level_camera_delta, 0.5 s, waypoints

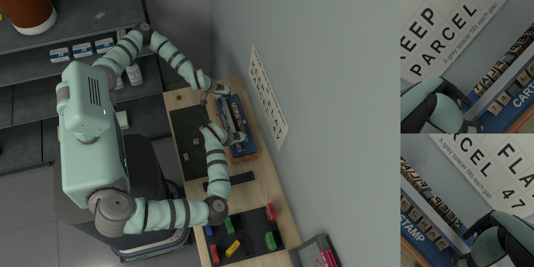R 105 1226 575, 7 100 2, 97 -7 24, 18, tips 13 18 105, 13 61 106, 5 36 62. L 54 1226 792, 7 100 2, -97 7 -23, 19, tips 13 -17 104, 13 -61 106, 5 -36 62. Base. Camera 1321, -4 89 45, 100 4 0

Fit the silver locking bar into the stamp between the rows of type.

R500500500500500500488t499508500i499491500m500500501 L500500500500500500488t500493500i500511500m500500499 B500500500
